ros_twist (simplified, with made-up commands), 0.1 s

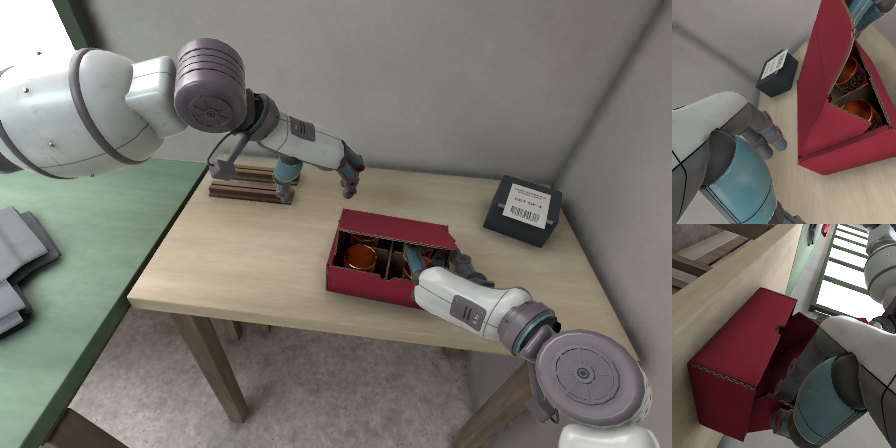R 649 -205 108, 94 18 -29, -18 98 0, 5, tips 20 41 152, 30 59 154, 6 74 153. L 690 29 131, 29 8 -95, -51 86 -8, 88, tips 21 -4 153, 30 -112 155, 6 -112 154. Base. Camera 251 -167 522, 67 24 -70, 37 -93 3

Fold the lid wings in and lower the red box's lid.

right_twist: {linear: {x: 0.000, y: 0.000, z: 0.000}, angular: {x: 0.00, y: 0.00, z: 0.00}}
right_gripper: {position: 0.000}
right_thumb: {thumb_x: 0.000, thumb_y: 0.000, thumb_z: 0.000}
right_index: {index_x: 0.000, index_y: 0.000, index_z: 0.000}
right_middle: {middle_x: 0.000, middle_y: 0.000, middle_z: 0.000}
left_twist: {linear: {x: 0.093, y: -0.051, z: -0.003}, angular: {x: 0.18, y: 0.63, z: 0.29}}
left_gripper: {position: 0.088}
left_thumb: {thumb_x: 0.000, thumb_y: 0.000, thumb_z: 0.000}
left_index: {index_x: 0.000, index_y: 0.000, index_z: 0.000}
left_middle: {middle_x: 0.000, middle_y: 0.000, middle_z: 0.000}
cmd_vel: {linear: {x: 0.000, y: 0.000}, angular: {z: 0.00}}
